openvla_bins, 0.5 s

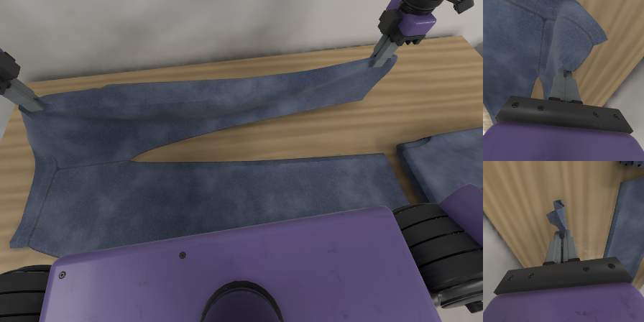R 350 -261 510, 0 41 91, 15 90 -40, 7. L -479 -132 454, 1 41 91, -22 -89 40, 4. Base. Head -9 66. Camera 1346, 0 -41 -91

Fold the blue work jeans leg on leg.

128 128 128 128 128 128 18 128 128 128 128 128 128 3 98 128 129 128 128
